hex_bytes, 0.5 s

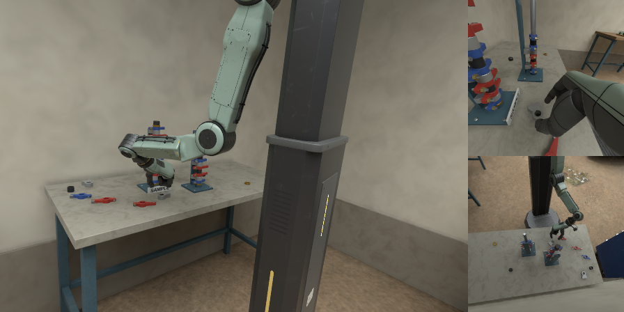R -286 387 1082, -20 88 44, 91 0 41, 27, tips 19 24 149, 19 88 149, 8 53 90, -14 48 79. Base. Camera 1205, 2 21 98, 100 -9 0

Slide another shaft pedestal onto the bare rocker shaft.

7B180183C64F7F2B23C56800800800800800800800800800800800800800800800
